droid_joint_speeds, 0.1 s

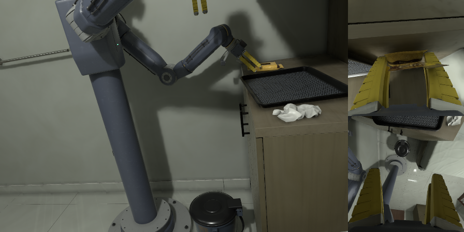R joints 112 54 -86 121 -113 127 -146, 450 -276 1228, 0 0 -100, -17 -98 0, 110. L joints 35 -12 -21 88 22 -104 45, 738 -13 933, 66 -5 -75, 16 99 7, 85. Camera 269 -1250 1252, 2 93 -37, 98 -9 -18

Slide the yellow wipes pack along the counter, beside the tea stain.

[0.00, -0.01, 0.00, 0.00, 0.00, 0.00, 0.01, 0.00, -0.17, -0.02, -0.07, 0.19, -0.12, -0.05, 0.12, 0.29]
